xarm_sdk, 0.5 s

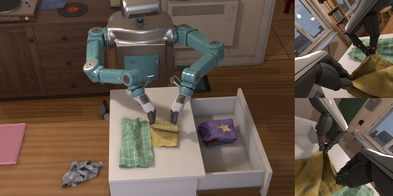R 682 29 307, 8 14 -99, 90 41 13, 0, tips 15 38 126, 22 50 126, 4 50 126. L 692 131 309, 8 -14 -99, -90 41 -13, 0, tips 15 -38 125, 21 -50 125, 4 -49 126. Base. Camera 2040 -29 1600, -76 2 -65, 5 100 -2
right.set_servo_cartesian([681.6, 29.4, 307.0, 172.5, -5.4, 115.1])
right.set_gripper_position(0)
right.move_thumb(15.2, 38.2, 125.7)
right.move_index(21.7, 49.9, 125.5)
right.move_middle(3.6, 50.1, 125.6)
left.set_servo_cartesian([692.1, 131.0, 308.9, -172.5, -5.4, -115.1])
left.set_gripper_position(0)
left.move_thumb(14.9, -38.1, 125.4)
left.move_index(21.3, -49.8, 125.5)
left.move_middle(4.5, -48.5, 125.5)
base.move(0.0, 0.0, 0.0)

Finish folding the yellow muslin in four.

right.set_servo_cartesian([713.3, 33.3, 271.2, 172.6, -5.3, 115.1])
right.move_thumb(15.4, 48.2, 122.9)
right.move_index(20.7, 43.7, 123.4)
right.move_middle(3.9, 47.6, 124.3)
left.set_servo_cartesian([705.9, 130.0, 293.8, -172.7, -5.4, -115.1])
left.move_thumb(15.5, -47.2, 122.8)
left.move_index(20.5, -44.3, 123.6)
left.move_middle(4.6, -45.9, 124.3)
base.move(0.2, 0.0, 0.0)
